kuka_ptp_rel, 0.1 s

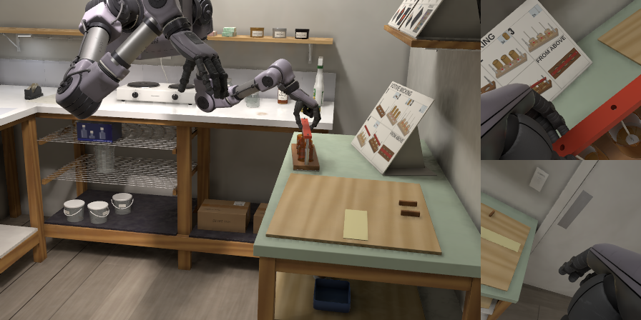R joints 25 47 128 47 -105 28, 483 -393 363, 0 0 -100, 100 0 0, 96, tips 15 -12 123, 26 105 124, 5 106 125, -16 106 122, -40 102 103. L joints -6 17 123 0 -84 31, 429 369 128, 0 -1 -100, -92 -40 0, 21, tips 16 -30 124, 22 -66 125, 5 -65 125, -12 -43 55, -28 -40 51. Torso joints 685. Base. Camera 1203 -1465 571, -48 83 -28, 87 50 2

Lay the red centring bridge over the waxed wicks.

L: PTP_REL {A1 -0.23, A2 -0.23, A3 -0.50, A4 -0.22, A5 0.72, A6 -0.06}
L: GRIP(6.4)
